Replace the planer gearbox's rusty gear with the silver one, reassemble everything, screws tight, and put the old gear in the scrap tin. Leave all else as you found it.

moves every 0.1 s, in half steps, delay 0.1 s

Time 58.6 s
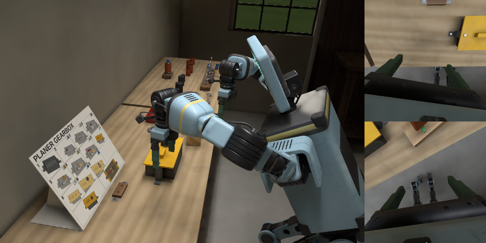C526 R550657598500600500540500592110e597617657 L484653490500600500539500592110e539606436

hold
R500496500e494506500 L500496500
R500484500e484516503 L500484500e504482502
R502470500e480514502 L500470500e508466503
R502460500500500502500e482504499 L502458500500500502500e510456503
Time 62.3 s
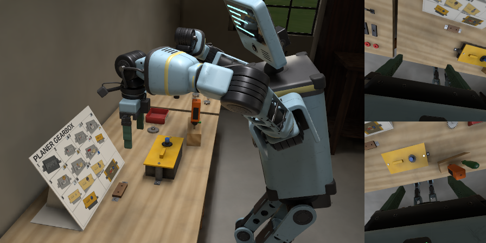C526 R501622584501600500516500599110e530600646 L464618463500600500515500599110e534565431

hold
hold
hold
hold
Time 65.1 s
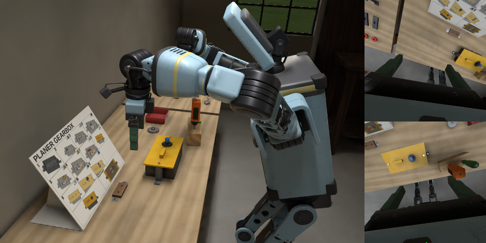C526 R501622584500600500516500599110e530600646 L467615457497600503499497600110e540566426

L518488461509468505500
L522490460511464502500
L524492460512462502500
L526496459514462502500
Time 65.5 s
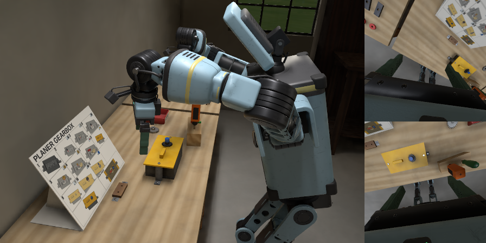C526 R501622584500600500516500599110e530600646 L472612447493599510472488595110e549570416

L526498461518460501500
L527502465520458501500
L526506471522458498500
L525510478524458496500
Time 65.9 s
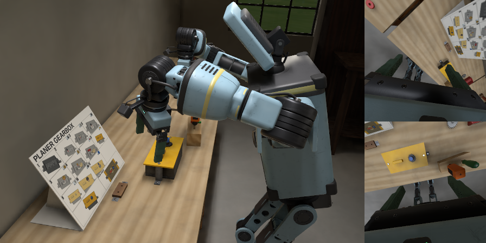C526 R501622584500600500516500599110e530600646 L477612440487597519448477582110e556576409

L524514484525458494500
L521516490527460493500
L518520499527464491500
L513522508529468489500
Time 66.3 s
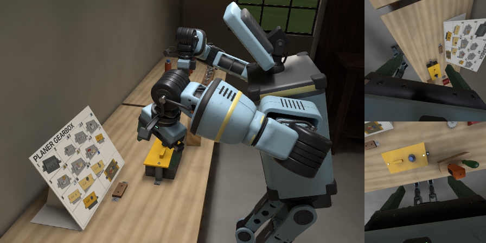C526 R501622584500600500516500599110e530600646 L482615437482593533425465556110e563589402

L509526517528472487500
L504528522526476487500e492572489
L499530531524482488500e483570497
L494532537524490486500e476570502
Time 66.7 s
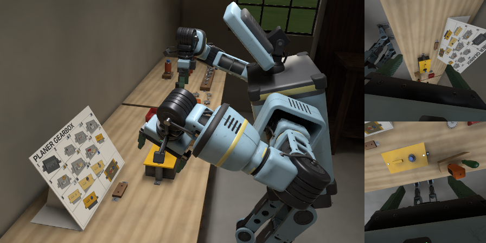C526 R501621584500600500516500599110e531600646 L484621441481585550411464528110e562609398

L491536544520496486500e463566508
L487534553516502487500e458560513
L484526562513508492500e454548518
L485536567511514490500e445546523
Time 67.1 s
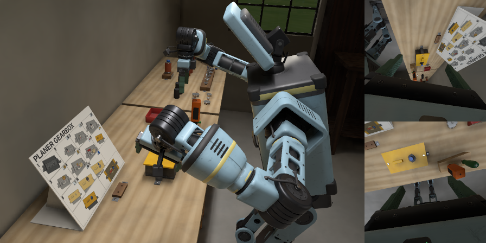C526 R501621584500600500516500599110e530600646 L481628451488578561407469521110e553622401

L484524574507518493500e442534528
L485518580503520495500e435528535
L488514583499520496500e434520540
L490510587497520496500e434508542
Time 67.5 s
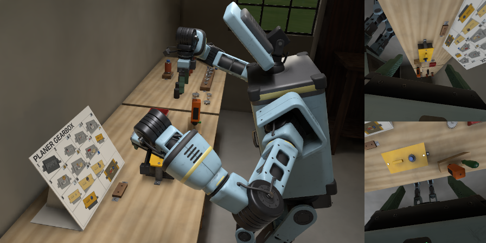C526 R501621584500600500516500599110e530600646 L478634468501576565409473533110e539629408

L493504588494522499500e434498544
L497500588490522500500e435490545
L500496585488522502500e439480547
L503492581487522504500e443474548
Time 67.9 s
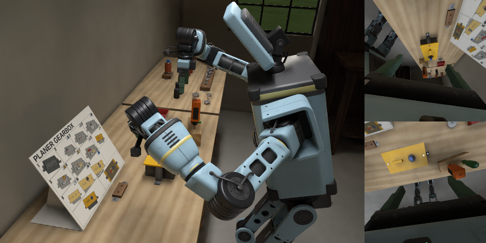C526 R501622584501600500516500599110e530601646 L477635487512579559416477549110e524627418

L505490576485520505500e447468549
L508492570483518505500e452464551
L509488563481518507500e458456550
L510488557479516510500e463452547
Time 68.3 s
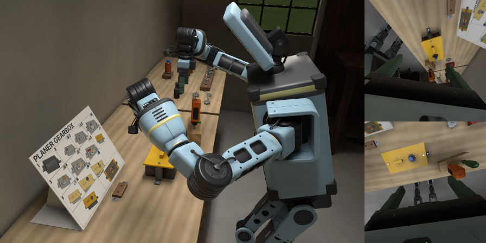C526 R501621584500600500516500599110e530600646 L478632504518587547425481564110e514619429

L509490551479514510500e468452548
L510490545479512510500e473452545
L509490539480510512500e479450542
L508494533480510512500e483452541
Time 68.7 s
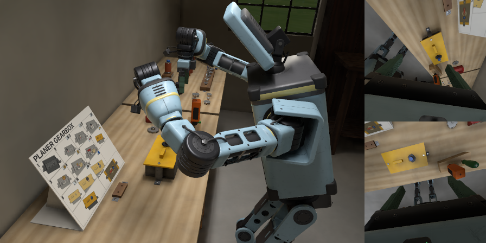C526 R501621584500600500516500599110e530600646 L480630513516593532433486573110e509611436

L507488529480508512500e488452538
L506490523482506511500e492456534
L505494519481504509500e495460529
L502494514483504509500e496464527
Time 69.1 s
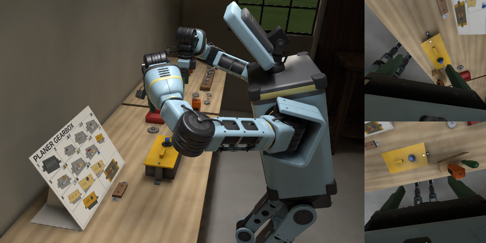C526 R501621584500600500516500599110e530600646 L481629520509598517439493579110e506601445

L502490512487504508500e500466522
L502494510489502508500e499474520
L501494508489502508500e499476520
L501496506491502506500e500482514
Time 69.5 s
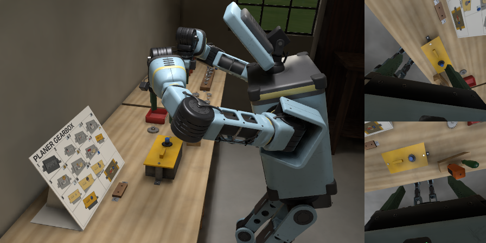C526 R501621584500600500516500599110e530600646 L482627523503600504441498581110e505592451

L500498502494502503500
L500498500496500503500
hold
hold
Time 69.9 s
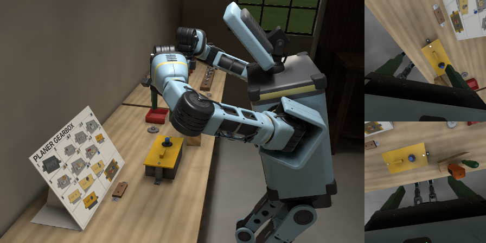C526 R501622584500600500516500599110e530600646 L482627523500600500442500581110e505591452

hold
R506506513500498500474e513494518 L502510514500494500460
R516516532500496500500e529488540 L503522530500488500460
R528526558500494500500e551486564 L505538552500478500460
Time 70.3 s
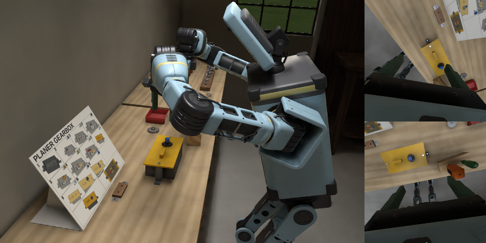C526 R502622586500600500515500599100e531600648 L482628525500600500439500579097e505591453

R539536577500492500500e574480581 L506554570500468500472
R545540586500490500500e590482586 L507560580500464500500
R547542587500490500500e586508579 L508564582500462500500
R544538580500490500500e576528566 L506562582502462502500
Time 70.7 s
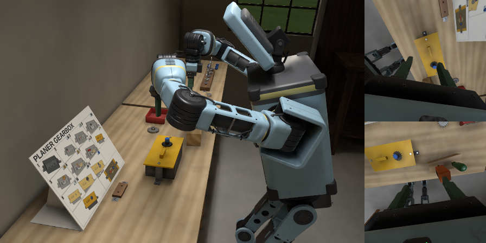C526 R511631602500600500509500600084e546596664 L483640540501600499422501563062e501593464

R536532571500492500500e567528552 L505560580502462502500
R524524549500494498500 L507564580500462500500
R515512526 L507562580500462500500e499520577
R506506511 L506560572502464502500
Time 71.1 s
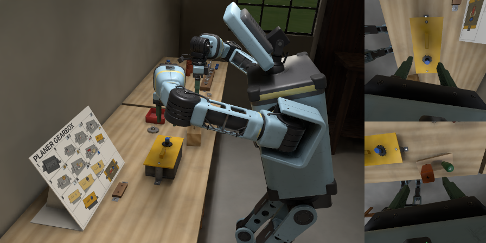C526 R518637616500600499503501600084e561602676 L485655560500600499406501534062e499600485

R500502502 L504554560502468502500
L504544536500478500500
L501528516500488500500
hold
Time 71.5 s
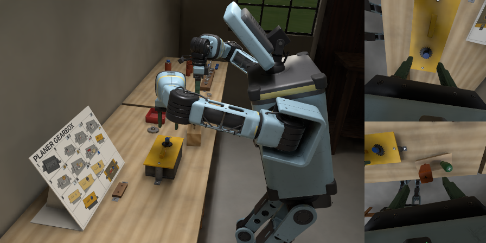C526 R518637616500600500503500600084e562602676 L486665569500600499402500517062e499604493

L500504500502498500500
hold
hold
hold
L498514500500500500472
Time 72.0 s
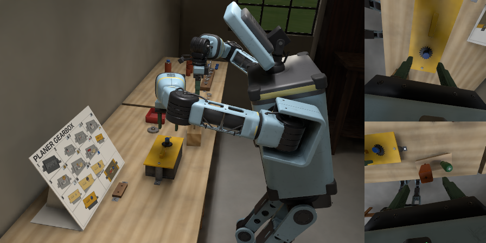C526 R518637616500600500503500600084e562602676 L486665569500600500401500516062e499604493

L496532501
L496554501
L498562502
L498554502e499522506
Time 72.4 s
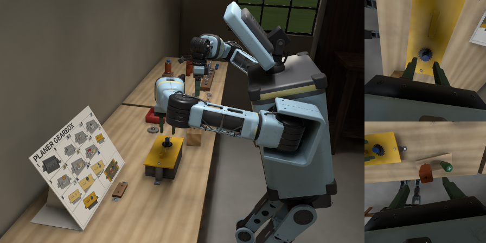C526 R518637616500600500503500600084e562602676 L485674569501600500401500516034e498610494

L500532500500500502500
L500514500
hold
hold
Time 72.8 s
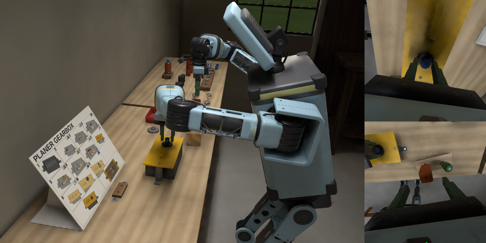C526 R518637616500600500503500600084e562602676 L485680569500600500401500516034e498612494

L500500500500500500466
hold
hold
hold
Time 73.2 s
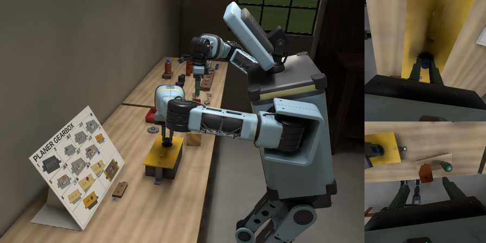C526 R518637616500600500503500600084e562602676 L485680570500600500401500516020e498612494

hold
hold
L500482500
L500462498
L501440492500502500500
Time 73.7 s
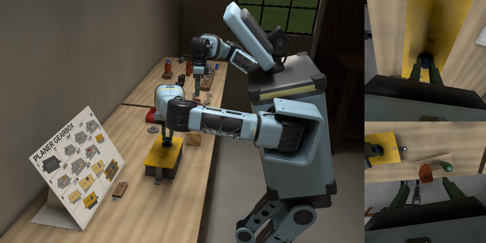C526 R518637616500600500503500600084e562602676 L485676570499600500401499516020e498610494

L504442477500504500500
L504466449500506500500
L506502418498508498500e493492420
L508524401500508498500e496502405
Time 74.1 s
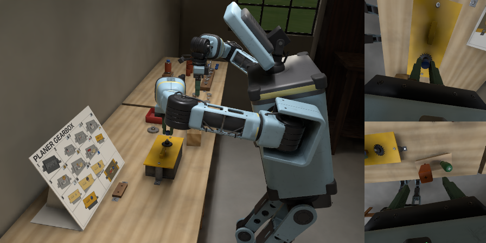C526 R518637616500600500503500600084e562602676 L486668562499600500402499520020e498606488

L509530395500508500500e501508398
L511532395500508500500e509512397
L513536394498508498500e514516400
L509532395498508500500e522512401
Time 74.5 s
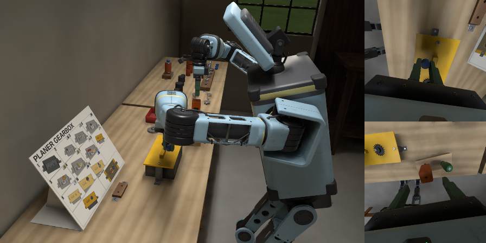C526 R518637616500600500503500600084e562602676 L488675539499600500403499526020e498607466

L509538395500508500500e528518402
L507542399500508500500e535520405
L509556407498508498500e533526421
L505574432498508498500e526534447
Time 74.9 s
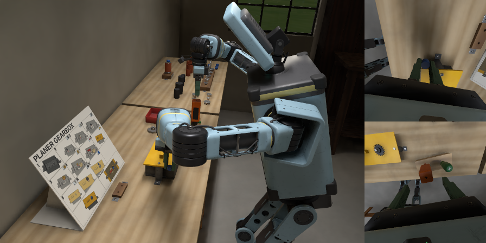C526 R518637616500600500503500600084e562602676 L490684516499600500405499532020e504611444

L503588459500508500500e514542473
L501578482e505536493
L499560494
L498536500
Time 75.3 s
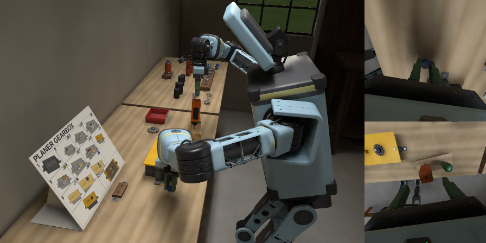C526 R518637616500600500503500600084e562602676 L491701508500600500407500536020e508619437

L502524500
L500510500
hold
hold
L500500500
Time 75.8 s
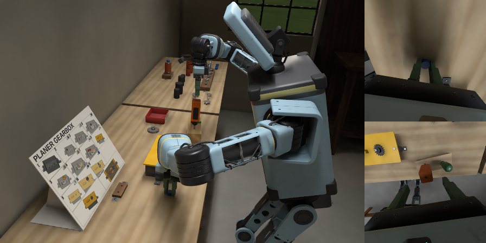C526 R518637616500600500503500600084e562602676 L491705508499600500407499536020e508622438

hold
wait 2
L500500500500500500514
hold
hold
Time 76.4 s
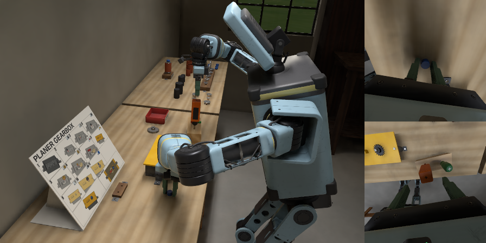C526 R518637616500600500503500600084e562602676 L491705508499600500407499536034e508622438

hold
L500494500
L500482500
L500462502
L501440504500498500500
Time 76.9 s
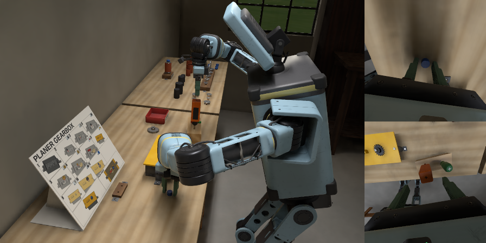C526 R518637616500600500503500600084e562602676 L491703508499600500407499536034e508621437

L498424512500496500528
L497418531500492498500e489458520
L497422555500492498500e477458544
L495438578500492500500e469468568
